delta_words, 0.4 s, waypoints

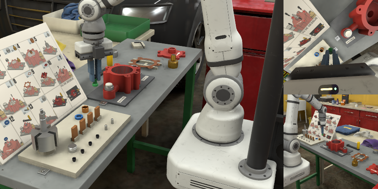R -146 456 1055, -1 100 -1, 85 1 52, 10. Camera 558, 1 44 90, 100 -1 0

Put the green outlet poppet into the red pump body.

R right 60 up 10 away 136 tipaway 1 ccw 1 close 10
